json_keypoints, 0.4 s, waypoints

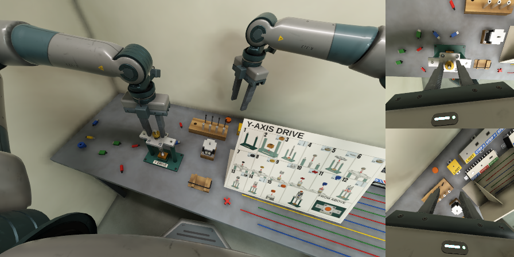R 625 -108 1006, 0 0 -100, -87 -50 0, 61. L 436 196 977, 0 0 -100, 3 -100 0, 39. Base. Head 9 50. Camera 132 12 1397, 63 10 -77, 15 -99 0
{"right": {"points": [625.2, -107.7, 1126.3, 660.2, -87.8, 1006.3, 590.3, -128.0, 1006.3]}, "left": {"points": [436.3, 196.5, 1097.0, 436.8, 166.8, 977.1, 435.4, 226.2, 977.0]}, "base": [0.0, 0.0, 0.000], "head": [0.151, 0.872]}

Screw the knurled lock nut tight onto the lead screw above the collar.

{"right": {"points": [625.2, -107.7, 1126.3, 660.2, -87.7, 1006.3, 590.3, -127.9, 1006.3]}, "left": {"points": [436.3, 197.4, 1097.0, 461.9, 182.8, 977.0, 410.1, 211.9, 977.1]}, "head": [0.151, 0.870]}
